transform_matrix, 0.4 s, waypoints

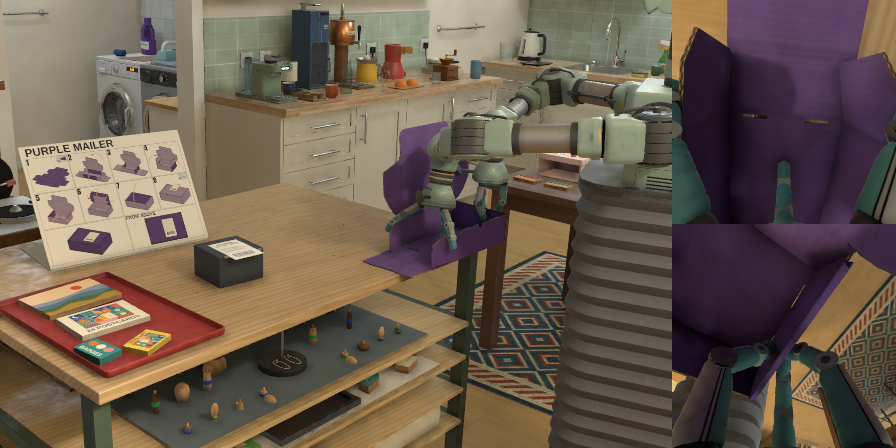R 457 -154 951, 0 0 -100, -31 -95 0, 2, tips 0 -17 145, 5 2 145, -4 2 145. L 544 65 923, 5 21 -98, 95 29 11, 142, tips 0 107 128, 92 -54 131, -56 -33 148. Base. Camera -52 1967 1587, 39 -87 -30, -91 -42 3
right matrix: 0.951 -0.308 0.004 0.457 -0.308 -0.951 0.003 -0.154 0.003 -0.004 -1.000 0.951; gripper: 0.002; thumb: 0.000 -0.017 0.145; index: 0.005 0.002 0.145; middle: -0.004 0.002 0.145
left matrix: -0.303 0.952 0.049 0.544 0.935 0.287 0.206 0.065 0.182 0.108 -0.977 0.923; gripper: 0.142; thumb: 0.000 0.107 0.128; index: 0.092 -0.054 0.131; middle: -0.056 -0.033 0.148
base: 0.000 0.000 0.000

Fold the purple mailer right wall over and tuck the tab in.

right matrix: 0.952 -0.307 -0.002 0.457 -0.307 -0.952 0.002 -0.155 -0.003 -0.002 -1.000 0.942; gripper: 0.009; thumb: 0.000 -0.008 0.140; index: -0.006 -0.004 0.133; middle: 0.007 -0.004 0.132
left matrix: -0.306 0.951 0.049 0.542 0.922 0.283 0.266 0.070 0.239 0.127 -0.963 0.906; index: 0.099 -0.058 0.124; middle: -0.052 -0.029 0.151
